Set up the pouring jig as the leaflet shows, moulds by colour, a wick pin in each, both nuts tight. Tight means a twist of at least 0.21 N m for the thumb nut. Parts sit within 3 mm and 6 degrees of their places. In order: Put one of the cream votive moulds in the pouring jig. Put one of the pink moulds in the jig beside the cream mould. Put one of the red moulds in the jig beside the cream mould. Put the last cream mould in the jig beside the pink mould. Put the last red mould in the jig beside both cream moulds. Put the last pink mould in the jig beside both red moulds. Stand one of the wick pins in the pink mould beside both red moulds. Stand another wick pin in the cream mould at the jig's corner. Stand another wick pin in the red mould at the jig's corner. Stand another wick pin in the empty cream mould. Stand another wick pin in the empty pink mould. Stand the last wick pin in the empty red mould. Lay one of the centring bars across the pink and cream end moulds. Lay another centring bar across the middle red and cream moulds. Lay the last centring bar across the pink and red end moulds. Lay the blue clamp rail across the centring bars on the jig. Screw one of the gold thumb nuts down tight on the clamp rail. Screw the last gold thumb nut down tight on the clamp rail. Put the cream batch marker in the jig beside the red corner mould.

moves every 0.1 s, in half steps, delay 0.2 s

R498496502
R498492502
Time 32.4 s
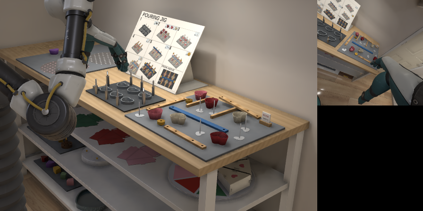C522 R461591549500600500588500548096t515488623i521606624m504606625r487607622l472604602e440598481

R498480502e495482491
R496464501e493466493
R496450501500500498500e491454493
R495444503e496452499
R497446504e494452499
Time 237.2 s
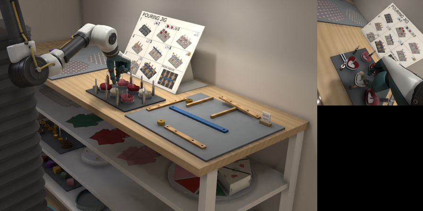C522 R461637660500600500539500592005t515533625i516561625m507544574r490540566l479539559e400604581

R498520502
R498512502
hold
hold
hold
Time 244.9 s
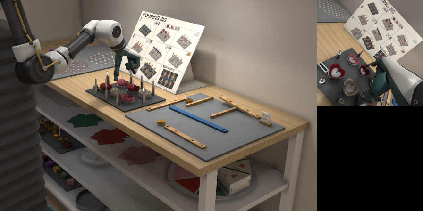C522 R470634664500600500560500580070t515488623i516602625m507544574r490540566l478539559e402605590

R528486488498534500500t500510493i500489490
R532488486500538500500t501512485i501487482
R530490486500538498500t501510485i501489484
R530490486498538498500t501511489i501491491
R530490488498538500500t500507496i500499498
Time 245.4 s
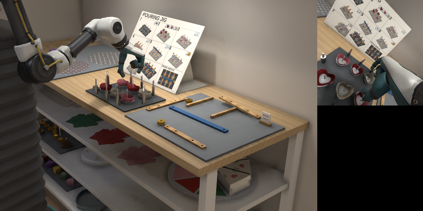C522 R477631662500600500578500562038t516510617i515581616m507544574r490540566l478539559e403605593

R532494486500538500500t500505498i501497499m500500499r500500499l501500499
R532496486500538500500t500503500i500496501m499500500r500501500l501500500
R530498486498538498500i500495501
R530500486498538498500t500502500i500496500m500500501r500500501l500500501
R530502486500538500500
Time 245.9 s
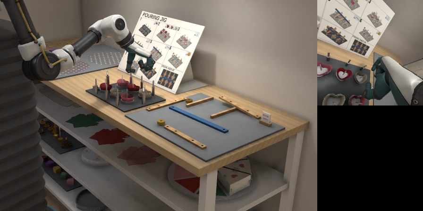C522 R485630658500600500595500533022t516521606i517573607m506544574r490540565l479539559e406604597

R530502486500538500500t500499500
R530504486498538500500t500502499i500496499m500500499r500500499l500500499
R530504486498538498500t501502500i500499500m500499500r500500499l501500500
R530504486500538498500i500498500m500500499l500500499
R530504486500538500500i500502501m500500501r500500501l500500501
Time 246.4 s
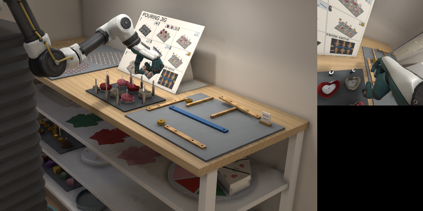C522 R494631654500600500600500499019t516523606i517569607m506544574r490540566l479539560e410603603

R531504484498538500500
R530506486498538500500
R530512486500538500500
R530520486500538498500
R531528484498538498500m500500499
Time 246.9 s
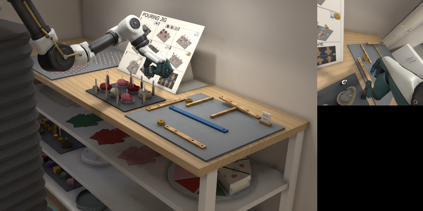C522 R502633650500600499594500465016t517525606i517569608m506544575r490540567l479539560e416600610

R530536486500538500500
R530538486500538500500
R528540486500536500500
R524538487500532498500
R518538490498526498500
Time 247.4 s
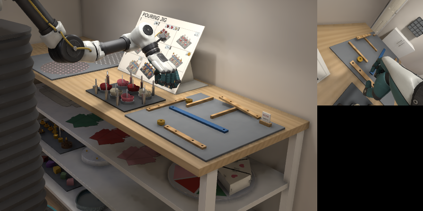C522 R511642646500600500577500436016t517525606i517569608m506544574r490540567l479539560e423594618

R511534494498516498500
R502526498500506500500
R498512498
hold
R498496500
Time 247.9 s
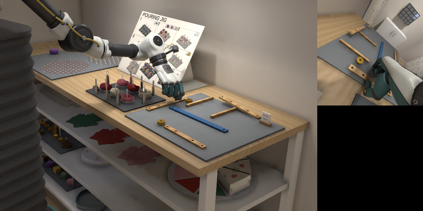C522 R516652644500600499563500422016t517525606i517569608m506544574r490540567l479539560e429588626

hold
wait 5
R496496497
hold
hold
R496494499
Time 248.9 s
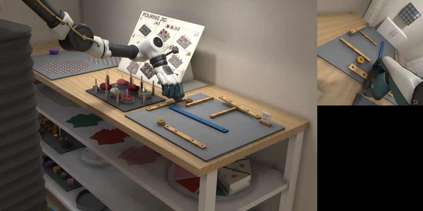C522 R516653644500600499563500422016t517525606i517569608m506544574r490540567l479539560e429588626

hold
hold
R496502499
R496506499500502500500
R496508499
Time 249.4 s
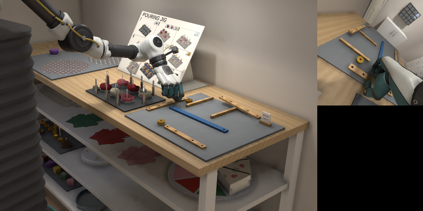C522 R515653644500600499563500422016t517525606i517569608m506544574r490540567l479539560e429588626

R496506497
R496508497500500498500
R496508499
R496508499
R498504500
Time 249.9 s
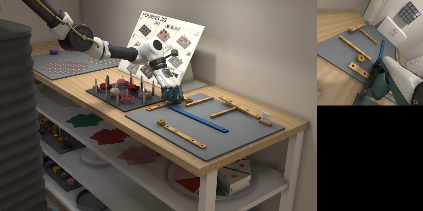C522 R515656644500600500562499422016t517525606i517569608m506544574r490540567l479539560e429588627

R498500500
R496496499
hold
R498496500
hold
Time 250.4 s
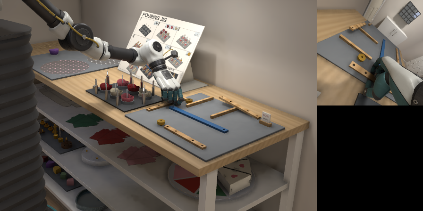C522 R515657644501600500562499422016t517525606i517569608m506544574r490540567l479539560e429587627

hold
Ri499500500
Rt500505500i500495500
hold
Ri501495500
Ri501495500
Rt500501500i501495500
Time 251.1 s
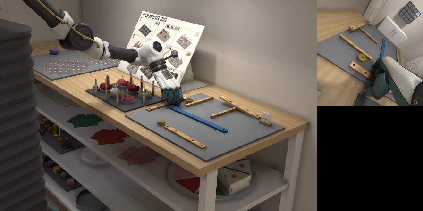C522 R515657644501600500562499422013t517527606i517567608m506544574r490540567l479539560e429587627

Rt500501500i500495500
Rt500503500i500499500
Rt500501499i500498499r500500499l500500499
R496498499t501503498i501496498m500500498r500500497l500500498
Rt501506497i501493496m500500497l501500497
R498498500m500500497r500500497
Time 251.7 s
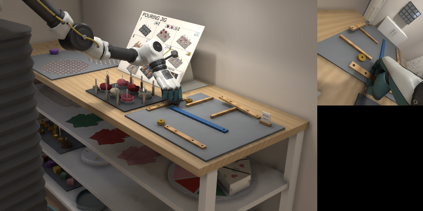C522 R515657644501600500562499422007t517531606i518561608m506544574r490540566l478539560e429587627

R498500500t500507497i501491496m500500497r500500497l501501497
Rm500500497r500500497
Rm500500497r500500497l500500498
R498498500m500500497r500500497l500500498
hold
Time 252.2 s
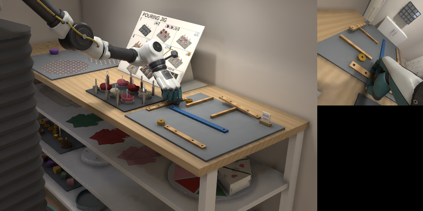C522 R515657644501600500562499422005t518532606i518561608m506544569r490540561l479540555e429587628

Rm500500497r500501497l500501498
hold
hold
R498490500m500501498r499501499l500501498
R496484499
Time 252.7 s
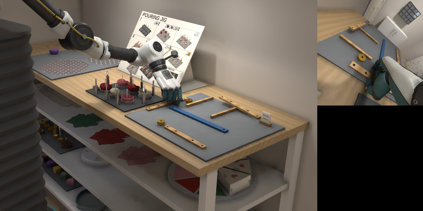C522 R515657644501600500562499422005t518532606i518561608m506544565r490541558l478541553e429587628

R498474498
R494466499r500501499
R483452506
R468440512
R451424519
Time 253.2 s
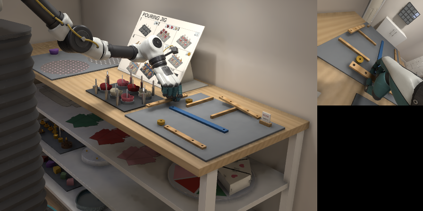C522 R515652644501600500562499422006t518532606i518561608m506545563r490542556l478542551e428589626

R436416523
R419434531
R406458537
R406484537
R421500531500502502500
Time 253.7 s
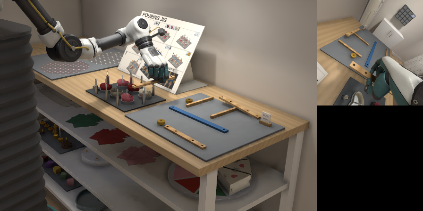C522 R500635650501600500563499422006t518532606i518561608m506545563r490542556l478542551e420596622

R445516520
R468524512
R487518504
hold
hold
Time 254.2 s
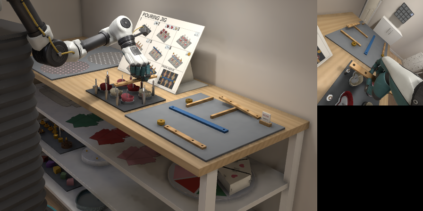C522 R485638655500600500562500421006t518532606i518561608m506545563r490542556l478542551e407600625

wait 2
R498498502500498498500
R497502504499496496500
R495506503
R498508502
R498508500
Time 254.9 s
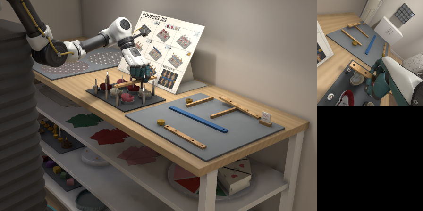C522 R485639656501600500563499422006t518532606i518561608m506545563r490542556l478542551e406601625

R498508500
R498508500
R498508502
R498508502
R498510502
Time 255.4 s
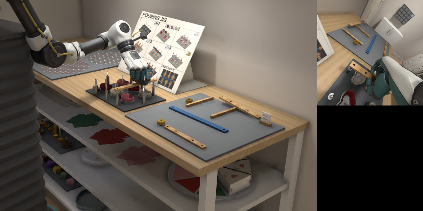C522 R485642656502600499563498423006t518532606i518561608m506545563r490542556l478542551e405601625

R498508500
R498510500
R498510500
R498508500
R498508502
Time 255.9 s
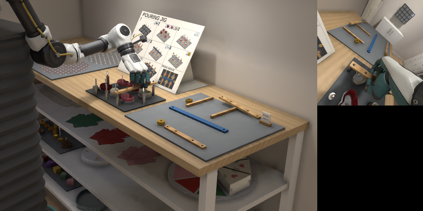C522 R485645656502600499563498423006t518532606i518561608m506545563r490542556l478542551e405601625

R496508501
R498506500
R498502500
R498496500
hold
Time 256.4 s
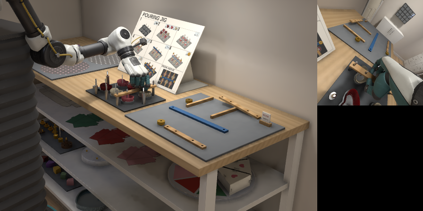C522 R485648656502600499563498423006t518532606i518561608m506545563r490542556l478542551e405601625

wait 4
Rt499505498i501492496r500501500
Rt500502499i501497499
Rt500499500i500501500r500499500
Rt500497500i500503500r500499500
Rt500495500i499505500
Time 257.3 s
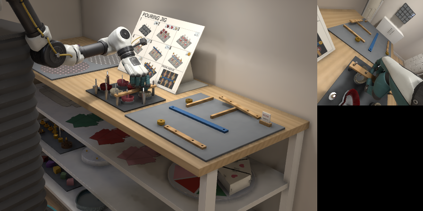C522 R485648656502600499563498423006t518532606i518561608m506545563r490543556l478542551e405601625

Rt500492500i499508499m500499504r500499502l500499501
Rt499495500i499506499m500500506r500499506l501498505
Rm500500506r500500505l500499504
Rt500501500m500500506r500499503l500499503
Rt500501500m500499505r500500502l501498503
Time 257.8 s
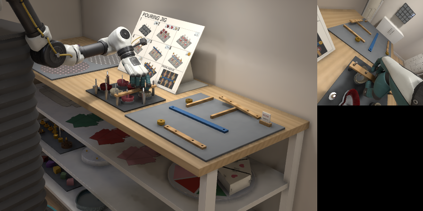C522 R485648656502600499563498423017t517524606i517569608m506544566r490541558l478540552e405601625

Rr500500502
R498494500i500499500m500500502r500500502l501499503
R498488500r500500502
R498476500r500500502
R498466498500498500500r500500502l500501501
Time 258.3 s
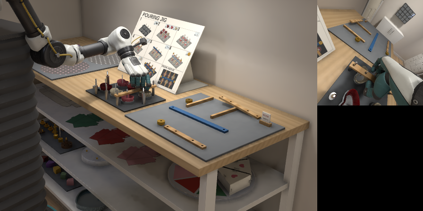C522 R485647656502600499563498423017t517525606i517569607m506543574r490541564l479538558e405601625

R508460489500494500500
R518460476500488500500
R528466464500482502500
R530474458500480502500
R528482464500482502500
